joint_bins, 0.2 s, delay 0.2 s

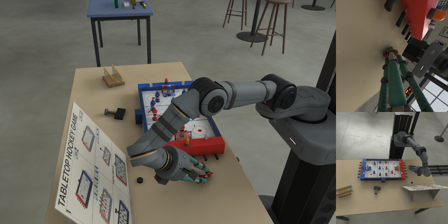R joints -8 -9 71 60 -43 120 -13, 467 94 25, -70 -25 -67, -2 -93 37, 30. Torso joints 709. Base. Camera 718 746 739, -16 -82 -55, -98 18 1

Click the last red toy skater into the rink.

128 128 125 130 127 129 127 44 128 128 128 128
